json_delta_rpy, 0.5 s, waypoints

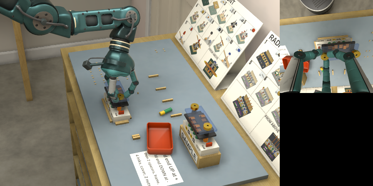R 508 -168 939, 0 0 -100, 88 47 0, 20, tips 0 -21 151, 9 5 147, -20 12 152. Base. Camera -174 -954 1737, 56 57 -61, 72 -69 2

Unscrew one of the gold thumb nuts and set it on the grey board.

{"arm": {"position": {"x": -1.5, "y": -1.6, "z": -0.5}, "rotation": {"roll": 0.0, "pitch": 0.0, "yaw": 0.8}, "grip": 0.15, "thumb": {"thumb_x": 0.0, "thumb_y": 3.2, "thumb_z": 0.4}, "index": {"index_x": 4.9, "index_y": 3.2, "index_z": 4.2}, "middle": {"middle_x": 1.9, "middle_y": -1.4, "middle_z": -0.6}}, "base": {"forward": -0.1, "left": 0.0, "turn_left": -0.1}}
